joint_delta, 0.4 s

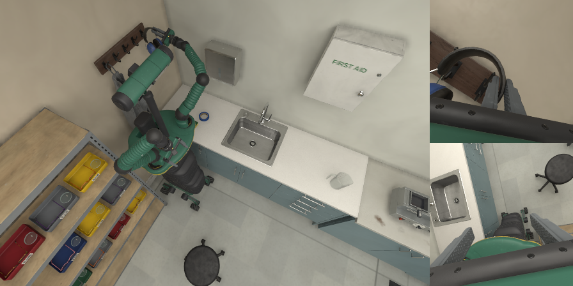R joints 86 42 143 84 -31 111 -133, 319 -179 1651, 21 19 -96, -1 -98 -20, 110. L joints 51 43 -99 89 -62 35 120, -335 557 1794, -97 -4 24, 6 93 37, 12. Torso joints 937. Base. Camera 729 -506 2669, -23 42 -88, 89 45 -2

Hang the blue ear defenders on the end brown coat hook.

R502500504502501500503500 L557521533465507502510488
